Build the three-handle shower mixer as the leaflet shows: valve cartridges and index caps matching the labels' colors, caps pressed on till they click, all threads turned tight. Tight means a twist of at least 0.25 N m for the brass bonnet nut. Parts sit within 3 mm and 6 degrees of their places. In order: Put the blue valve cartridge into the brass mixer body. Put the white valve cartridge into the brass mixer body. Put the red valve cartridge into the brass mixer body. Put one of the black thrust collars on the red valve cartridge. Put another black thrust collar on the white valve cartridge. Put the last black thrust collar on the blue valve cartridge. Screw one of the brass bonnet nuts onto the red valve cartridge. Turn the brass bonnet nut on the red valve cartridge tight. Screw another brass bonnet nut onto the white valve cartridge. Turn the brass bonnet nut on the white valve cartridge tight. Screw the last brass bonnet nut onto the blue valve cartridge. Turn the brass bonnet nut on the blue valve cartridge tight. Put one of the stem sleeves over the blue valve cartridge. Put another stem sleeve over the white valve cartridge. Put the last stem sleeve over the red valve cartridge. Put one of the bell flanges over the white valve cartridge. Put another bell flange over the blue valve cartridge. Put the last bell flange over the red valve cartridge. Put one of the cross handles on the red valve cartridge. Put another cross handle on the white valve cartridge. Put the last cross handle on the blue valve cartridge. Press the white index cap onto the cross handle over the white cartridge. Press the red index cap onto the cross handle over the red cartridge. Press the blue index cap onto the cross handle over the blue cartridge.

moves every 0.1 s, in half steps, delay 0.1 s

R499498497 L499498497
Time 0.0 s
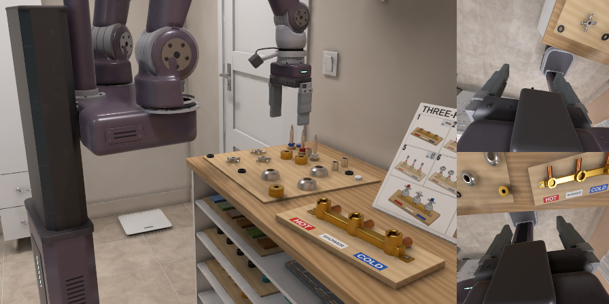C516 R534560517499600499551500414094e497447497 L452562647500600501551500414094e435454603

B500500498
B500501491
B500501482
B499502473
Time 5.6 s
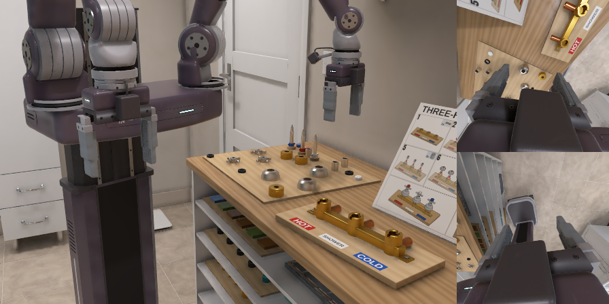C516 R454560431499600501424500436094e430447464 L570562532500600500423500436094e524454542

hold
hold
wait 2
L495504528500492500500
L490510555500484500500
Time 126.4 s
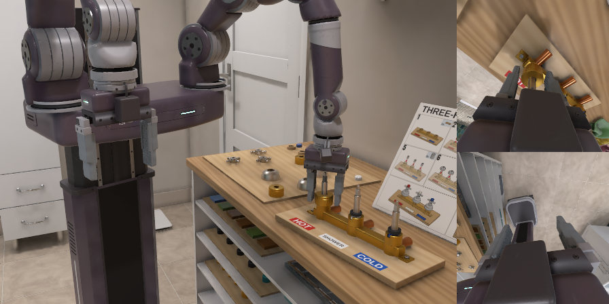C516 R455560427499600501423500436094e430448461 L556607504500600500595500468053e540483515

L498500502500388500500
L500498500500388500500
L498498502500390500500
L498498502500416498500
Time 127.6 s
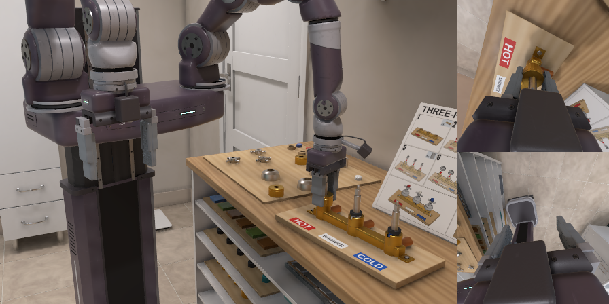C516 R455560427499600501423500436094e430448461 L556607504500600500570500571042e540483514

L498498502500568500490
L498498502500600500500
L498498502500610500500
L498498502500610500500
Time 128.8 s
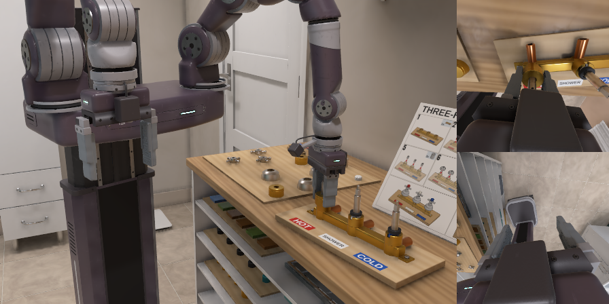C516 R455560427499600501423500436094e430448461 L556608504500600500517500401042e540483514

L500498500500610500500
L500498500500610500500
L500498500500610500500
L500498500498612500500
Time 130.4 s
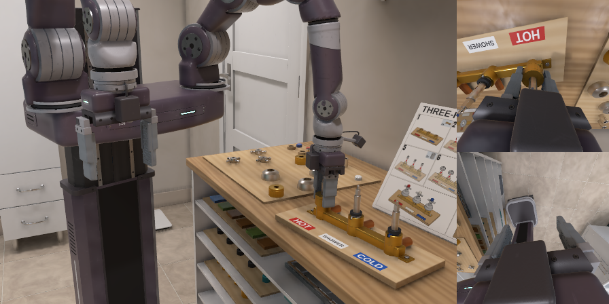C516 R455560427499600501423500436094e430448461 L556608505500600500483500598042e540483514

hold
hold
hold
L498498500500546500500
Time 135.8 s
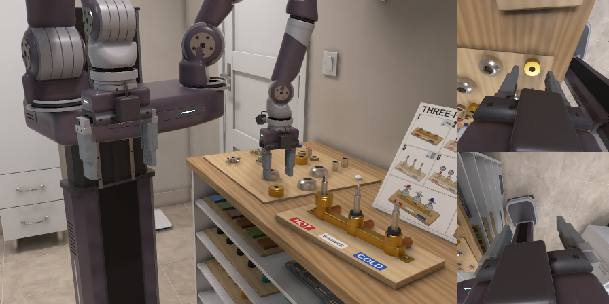C516 R455560427499600501423500436094e430447461 L532606546500600499406500466057e542480546

L493504507500490500500
L496500504
hold
hold
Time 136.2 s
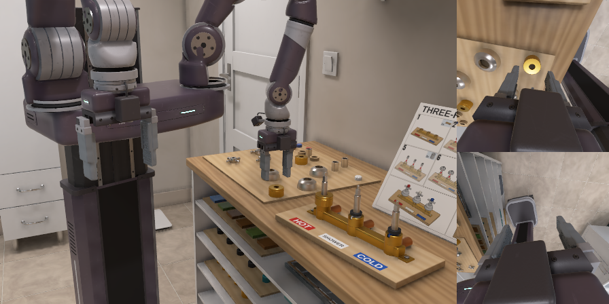C516 R455560427499600501423500436094e430447461 L532607548500600499408499460057e542481548

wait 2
L500520500
L502540498
L502544498
L502536500502500498500
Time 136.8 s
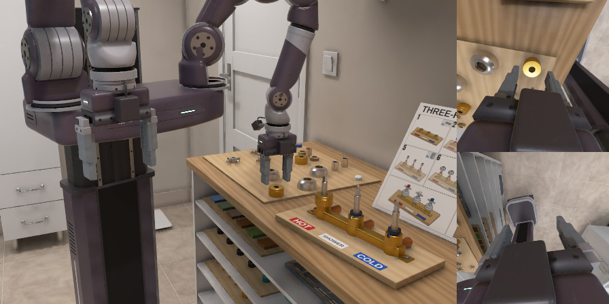C516 R455560427499600501423500436094e430447461 L532612547499600499408499460057e544486548

L498528500
L496520500
L496510502
L498502502
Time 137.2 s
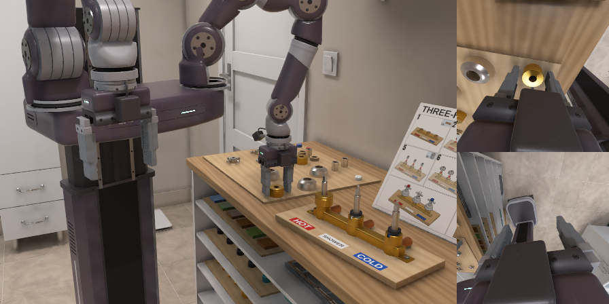C516 R455560427499600501423500436094e430447461 L532618547500600500408500460057e547493547

hold
L498498500500498500460
L498498500500498500460
L498498500500500500460
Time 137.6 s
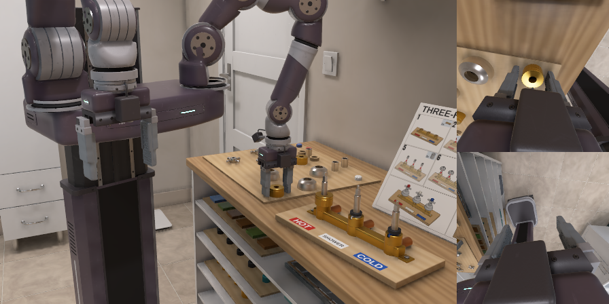C516 R455560427499600501423500436094e430447461 L532619547500600500408500460055e547494547

L498498500500502500490
L498498500500500500490
L498498502500500500490
hold
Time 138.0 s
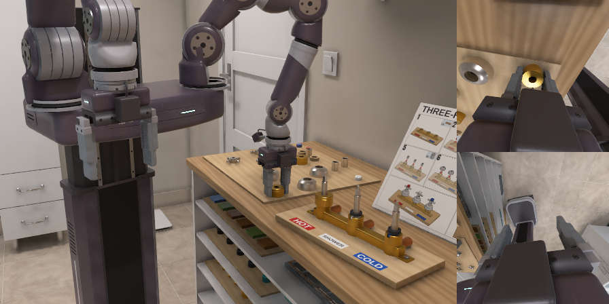C516 R455560427499600501423500436094e430447461 L532619547500600501408500460042e547494547

hold
L498498500
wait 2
L498472500
L500442498498498500500
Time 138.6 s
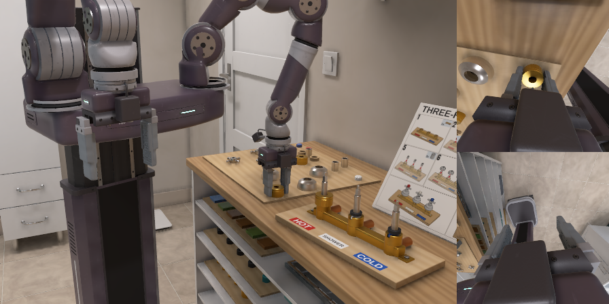C516 R455560427499600501423500436094e430447461 L532619547500600501408500460042e547494547

L505426490500488500500
L510426481500478500500
L515442471500470500500
L517460468500464500500
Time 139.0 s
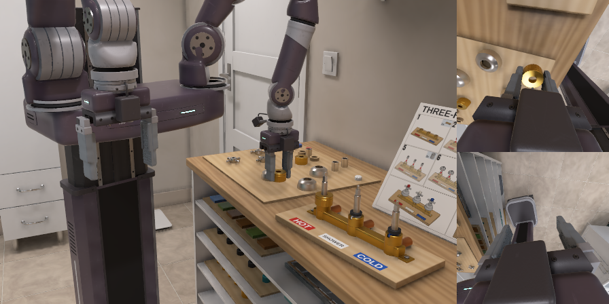C516 R455560427499600501423500436094e430447461 L533605545500600500412500452042e541479545

L520472466500462500500
L522474466500462500500
L522472466498462500500
Re500502500 L520472466498462500500e488476477
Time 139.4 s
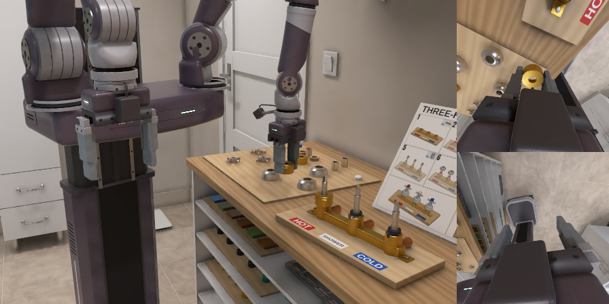C516 R455560427499600501423500436094e430447461 L538598538500600501428501430042e537471538

Re500504500 L520472466500462500500e494478475
Re500504500 L520474466500462500500e496478476
L520472466500462500500
L522472466500462500500
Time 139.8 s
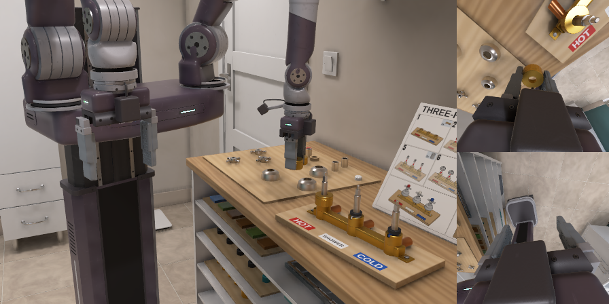C516 R455560427499600501423500436094e430448461 L542593530500600500451500413042e535466532

L519474468500466500500
L517478474500472498500
L515480475500472498500
L515478471500468500500
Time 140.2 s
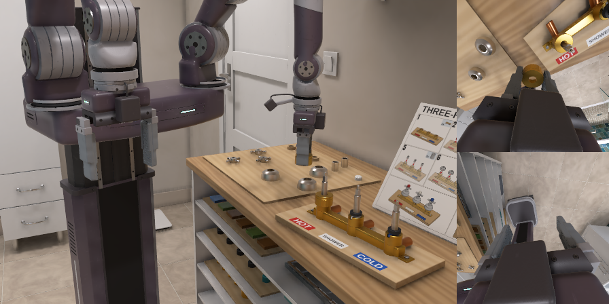C516 R455560427499600501423500436094e430448461 L546588523500600500474500403042e534462528

L517478468500464500500
L520480464500462500500
L522486462500462500500
L522490460500462500500
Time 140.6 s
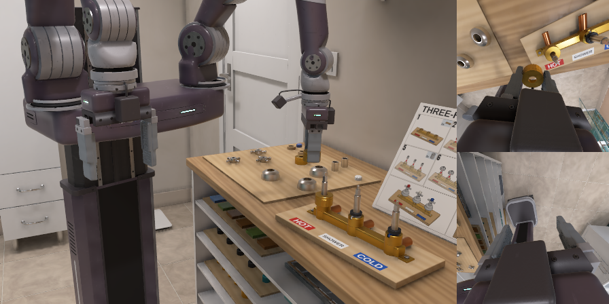C516 R455560427499600501423500436094e430448461 L550584516500600500500500400042e531460525

L522494462500462498500
L522496460498462498500
L522500460498462500500
L522500460500462500500
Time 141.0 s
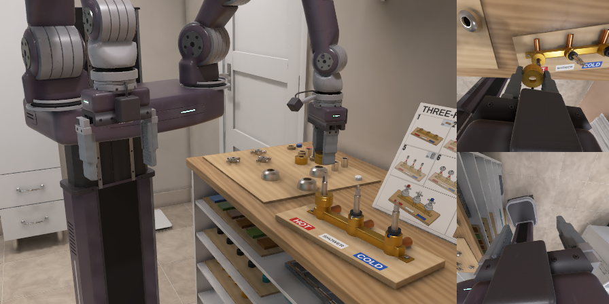C516 R455560427499600501423500436094e430448461 L555583507500600501528501404042e531461521

L524500460500464498500
L524500458498462498500
L522500458498462498500
L522500460500462500500
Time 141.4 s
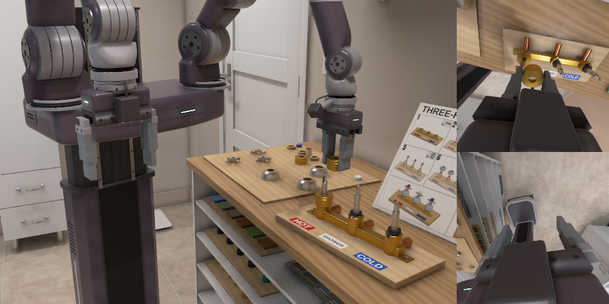C516 R455560427499600501423500436094e430448461 L561583498500600501554501416042e533465516

L522500460500464500500
L522500462498464498500
L520500466498468498500
L517500472498472498500
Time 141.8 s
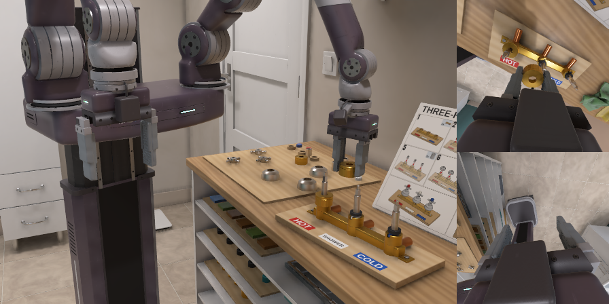C516 R455560427499600501423500436094e430448461 L566584489500600501575501434042e534469512

L512498477500478498500
L508498485500484500500
L505498488498490500500
hold
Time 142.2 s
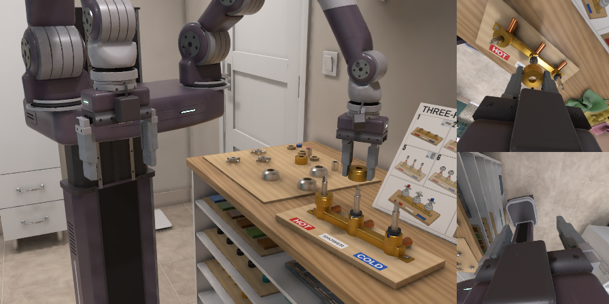C516 R455560427499600501423500436094e430448461 L569584484500600500586500448042e535471509

hold
hold
L498504500
L496514498
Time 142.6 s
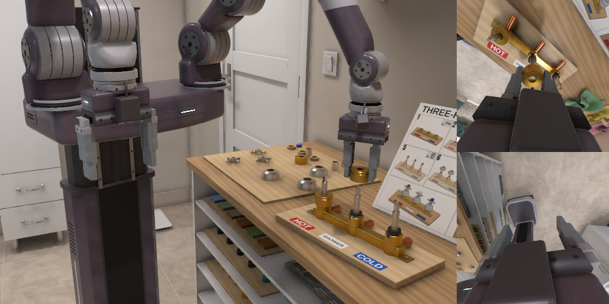C516 R455560427499600501423500436094e430448461 L569584483500600500587500450042e536472509

L496526498
L496534500
L498538502
L498536502
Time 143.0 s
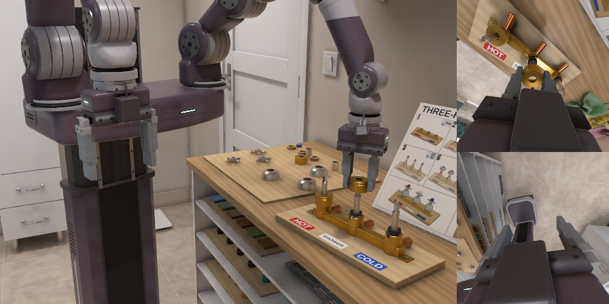C516 R455560427499600501423500436094e430448461 L569591483500600500586500450042e537476507

L498530502
L498524502
L498518502
L498516502
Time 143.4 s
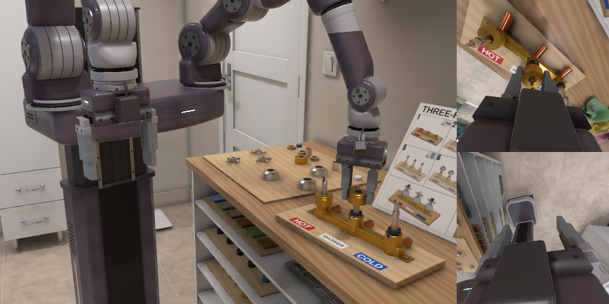C516 R455560427499600501423500436094e430448461 L569598483500600500586500450042e540481506

L498520502
L498524502
L498522502
L498518502
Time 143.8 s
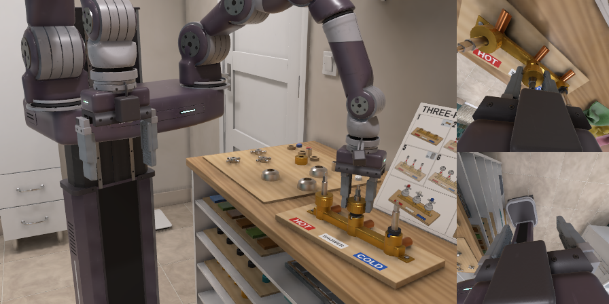C516 R455560427499600501423500436094e430448461 L569603483500600500587500450042e541485505

L498514500
L498512500
L498506502
hold
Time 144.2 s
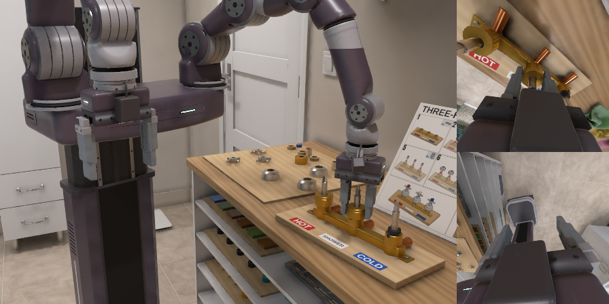C516 R455560427499600501423500436094e430448461 L569606483500600500587500450042e542488504

hold
L498504502500542500500
L498504502500584500500
L498504502500602500500
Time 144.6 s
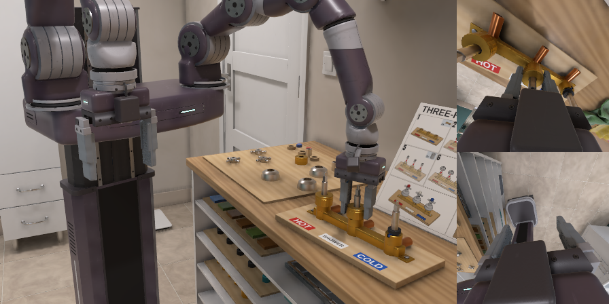C516 R455560427499600501423500436094e430448461 L569606483500600500575500433042e542488504

L498504502500604500500
L498504502500604500500
L498504502500606500500
L498504502500604500500
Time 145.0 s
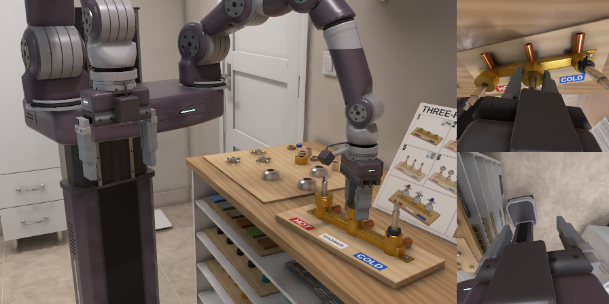C516 R455560427499600501423500436094e430448461 L569606483500600500518500402042e542488504

L498504502500604502500
L498504502500604502500
L498504502500604500500
L498504502500604500500
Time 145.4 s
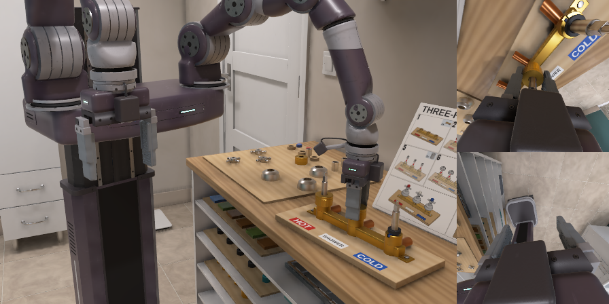C516 R455560427499600501423500436094e430448461 L569606483500600500437500423042e542488504

L498504502500604500500
L498504502500606500500
L498504502500606502500
L498504502500604502500
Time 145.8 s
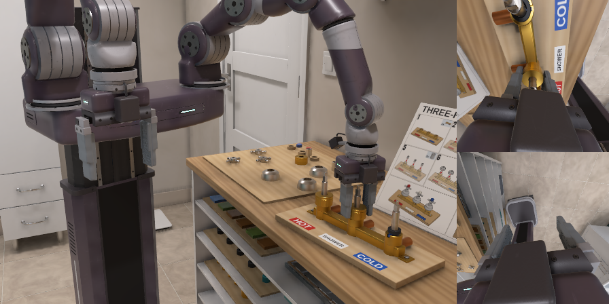C516 R455560427499600501423500436094e430448461 L569606483501600500401501488042e542488504

L498504502500604502500
L498504502500604502500
L498504502500606502500
L498504502500604502500
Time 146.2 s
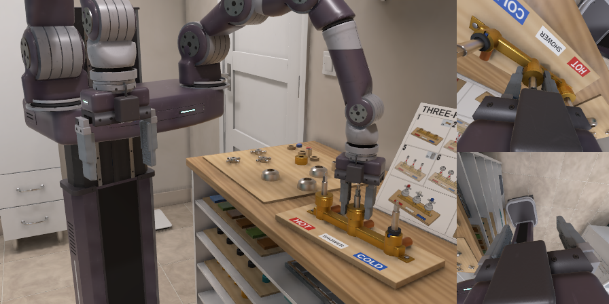C516 R455560427499600501423500436094e430448461 L569606483501600500420501560042e542488504

L498504502500604502500
L498504502500604500500
L498504502502604500500
L498504502502604500500
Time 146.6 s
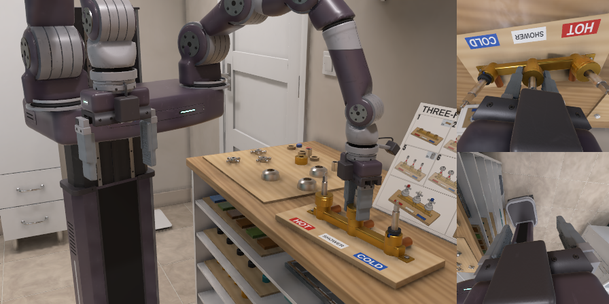C516 R455560427499600501423500436094e430448461 L569606483501600500475501597042e541488504

L498504502500598500500
L498504502500562500500
L498504502502524500500
hold
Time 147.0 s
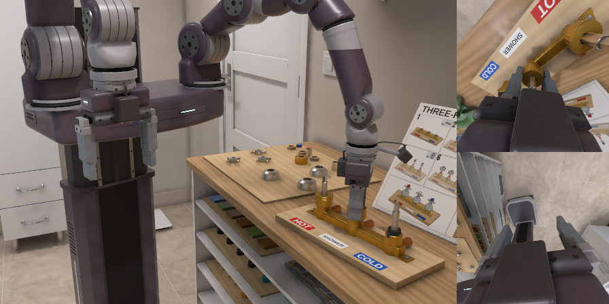C516 R455560427499600501423500436094e430448461 L569606483501600500538500592042e541488504

hold
L498504502502500500512
hold
hold
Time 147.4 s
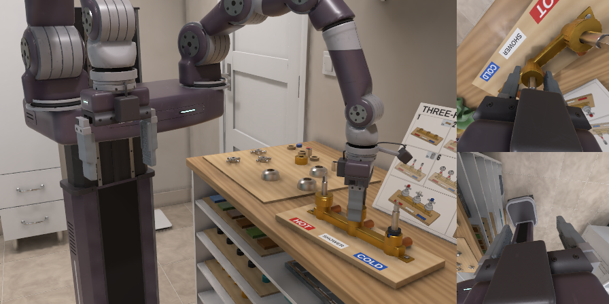C516 R455560427499600501423500436094e430448461 L569607483500600500539500592054e541488504

L498498502500500500500
L498496502500492500500
L498496502500454500500
L498498502500414500500
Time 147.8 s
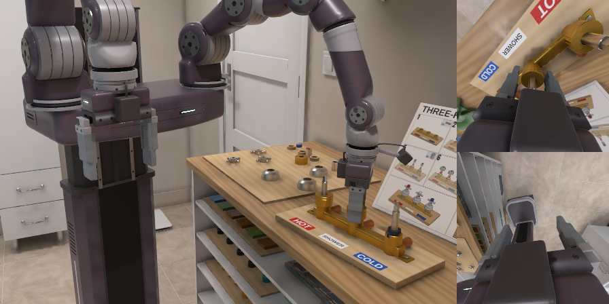C516 R455560427499600501423500436094e430448461 L569607483500600500533500594054e541489504

L498498502500394500500
L500498502500390498500
L498498502500388498500
L498498502500388500500
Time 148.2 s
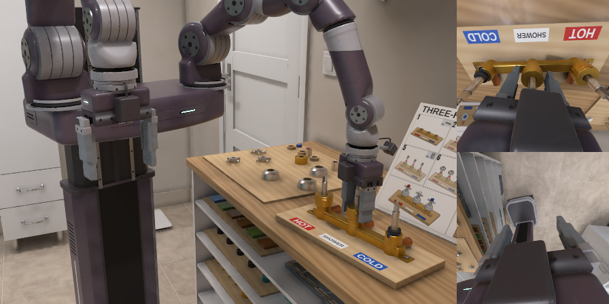C516 R455560427499600501423500436094e430448461 L569607483500600500457500590054e542489504

L498498500500388500500
Re500502498 L498498500502388500500e505498494
L498498500502390498500
L498500502500390498500
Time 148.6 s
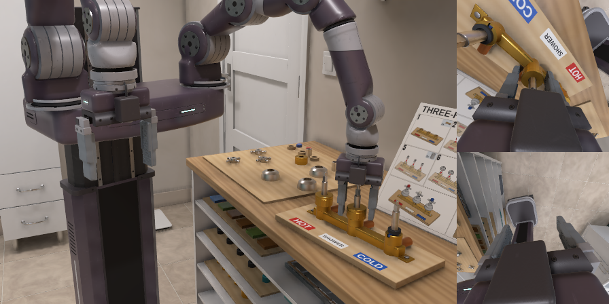C516 R455560427499600501423500436094e430448461 L569607483500600500404500529054e542489504

L498498502500390500500
L498496502500388500500
L500498502500388498500
L498498500500388498500
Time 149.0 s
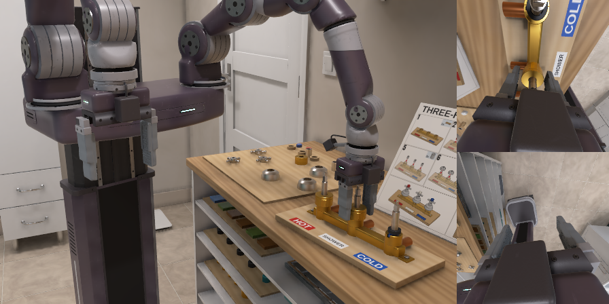C516 R455560427499600501423500436094e430448461 L569607483500600500414500449054e542488504

L498498500500390500500
L498498500500390500500
L500498502500388500500
L500498502500390498500
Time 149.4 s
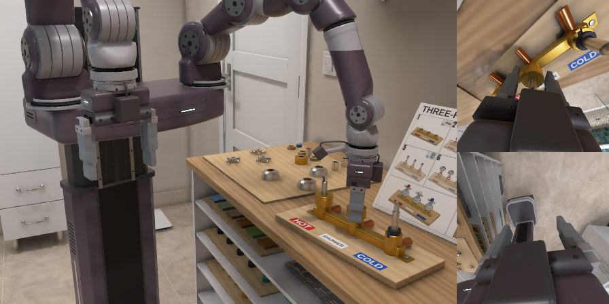C516 R455560427499600501423500436094e430448461 L569607483500600500479500402054e542489504

L498498502500388498500
L498498500500390498500
L498498500500388500500
L498498502500390500500
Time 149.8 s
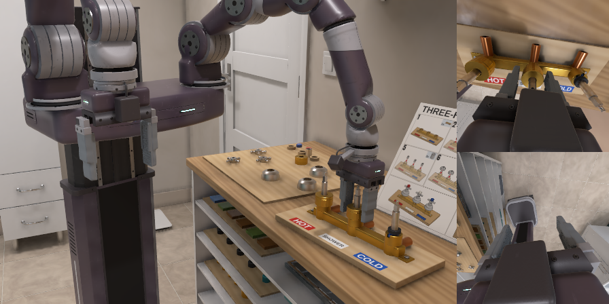C516 R455560427499600501423500436094e430448461 L569606483500600500558500418054e542488504

L498498502500390498500
L498498502500388498500
L498498502500390498500
L498498500500388498500
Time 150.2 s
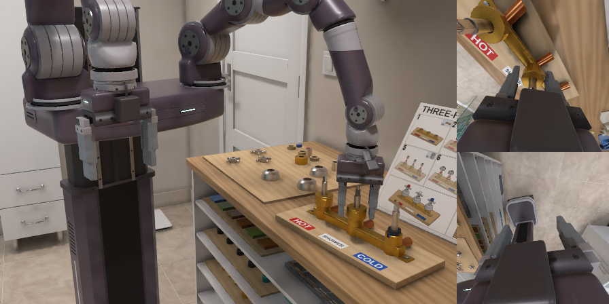C516 R455560427499600501423500436094e430448461 L569607483500600500599500487054e542489504

L498498500500390500500
L498496502500398500500
L500498502500434498500
hold
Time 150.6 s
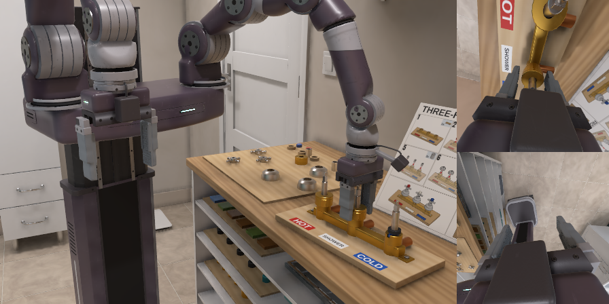C516 R455560427499600501423500436094e430448461 L569606483500600500580500559054e542489504

L498498500500496500500
L498496500500500500460
L498498502500502500460
L498498502500502500460
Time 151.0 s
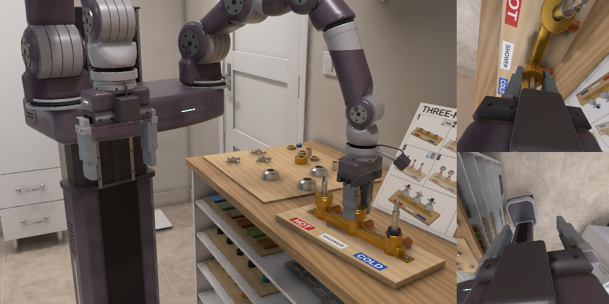C516 R455560427499600501423500436094e430448461 L569606483500600500578500563042e541489504

hold
L498498502500508500500
L498498502500544500500
L498498502500586500500
